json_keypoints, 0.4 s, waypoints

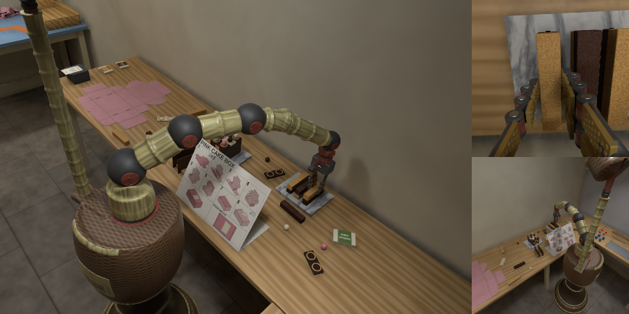R 685 -473 81, -1 0 -100, 24 97 0, 27. Base. Camera -511 -721 1222, 66 38 -65, 54 -84 7
{"arm": {"points": [686.0, -473.4, 201.2, 679.3, -496.0, 81.2, 690.6, -450.0, 81.3]}, "base": [0.0, 0.0, 0.000]}

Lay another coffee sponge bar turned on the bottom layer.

{"arm": {"points": [684.6, -473.5, 197.7, 677.9, -498.4, 77.7, 690.2, -448.4, 77.7]}, "base": [-0.1, -0.2, 0.000]}
